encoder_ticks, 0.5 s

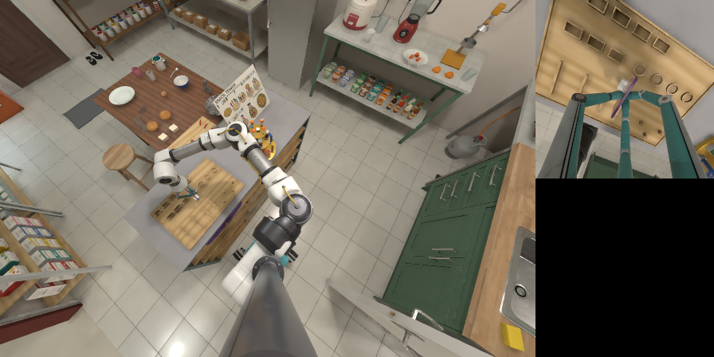R joints 88 20 -100 79 -90 79 -35, 548 6 126, 0 0 -100, 6 -100 0, 1, tips 0 -9 199, 5 4 198, -4 4 199. Torso joints 479. Base. Head -50 68. Camera 17 -49 1119, 24 -28 -93, -76 -65 0
3047,2281,908,2947,1021,2945,1653,1,0,-9,199,5,4,198,-4,4,199,479,0,0,2048,1484,2821

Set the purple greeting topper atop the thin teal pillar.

3150,2353,961,3006,1094,3053,1746,0,0,1,195,-6,-3,194,6,-4,194,479,0,0,2048,1485,2821
